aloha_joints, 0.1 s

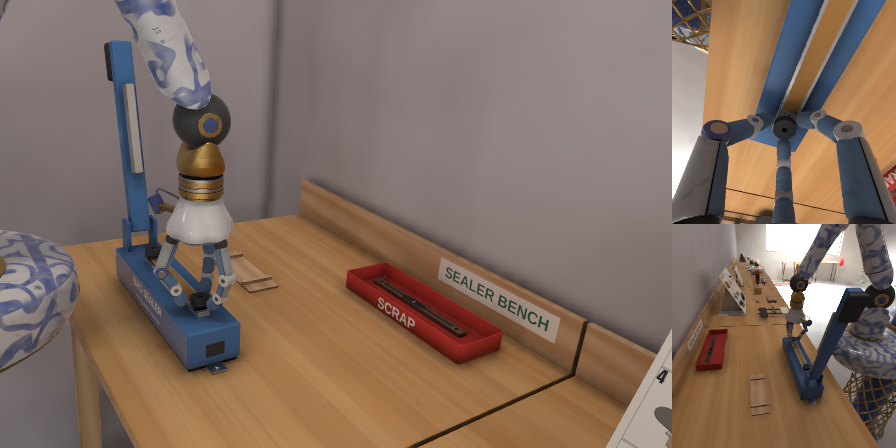R joints 27 21 12 134 -10 26 3, 371 -86 91, 0 0 -100, 99 -15 0, 34, tips 0 -25 147, 22 13 146, -22 12 147. Torso joints 575. Base. Camera 57 -813 490, 57 75 -33, 81 -57 9
[0.467, 0.359, 0.217, 2.343, -0.172, 0.456, 0.044, 0.24, 0.000, -0.025, 0.147, 0.022, 0.013, 0.146, -0.022, 0.012, 0.147, 0.575, 0.000, 0.000, 0.000]

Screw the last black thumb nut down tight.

[0.580, 0.374, 0.344, 2.339, -0.276, 0.472, -0.328, 0.24, 0.000, -0.025, 0.147, 0.021, 0.012, 0.146, -0.022, 0.013, 0.147, 0.575, 0.000, 0.000, 0.000]
